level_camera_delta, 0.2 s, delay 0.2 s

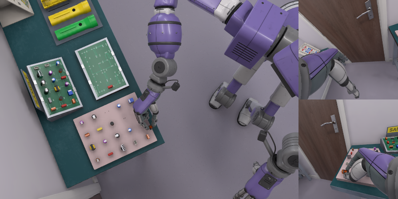R 23 1211 160, 21 70 -68, -91 -11 -40, 2, tips 15 34 125, 16 58 126, 6 44 69, -10 41 62. L 311 1028 -33, 0 100 0, 53 0 85, 96, tips 15 12 123, 21 -106 124, 4 -106 125, -13 -107 122. Base. Camera 2048, 2 98 21, 100 -2 0

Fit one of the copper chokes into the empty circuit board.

R493468506507499502498t500503499i501495499m500500500r500500500 L500500500 B500500500
